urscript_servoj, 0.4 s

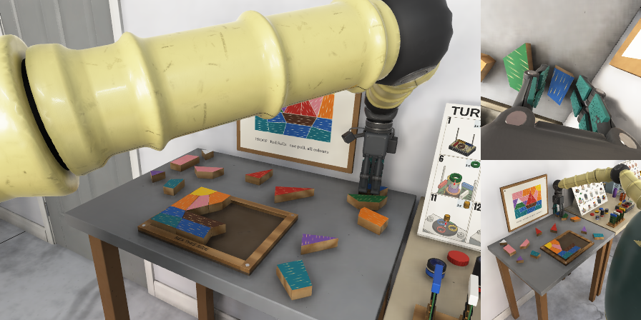R joints 105 41 48 62 -63 -68 97, 923 -478 35, 0 0 -100, 100 9 0, 52. Torso joints 653. Base. Camera 0 -597 455, 81 45 -38, 48 -87 -1
servoj([1.8297, 0.7104, 0.8333, 1.0860, -1.1017, -1.1858, 1.6866])
rq_move(136)
set_torso([0.653])
set_base([0.000, 0.000, 0.0000])

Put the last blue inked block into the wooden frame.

servoj([1.8292, 0.7154, 0.8346, 1.0918, -1.1005, -1.1766, 1.6863])
rq_move(186)
